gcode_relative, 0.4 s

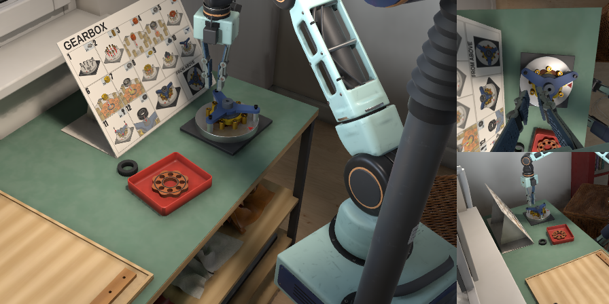R 620 -98 129, 0 0 -100, -83 -56 0, 19. Base. Camera -346 660 903, 59 -50 -63, -62 -78 4

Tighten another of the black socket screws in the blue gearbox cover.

G91 G1 X-18.1 Y17.7 Z-0.3 A-0.2 B-0.3 C47.1 S18.6
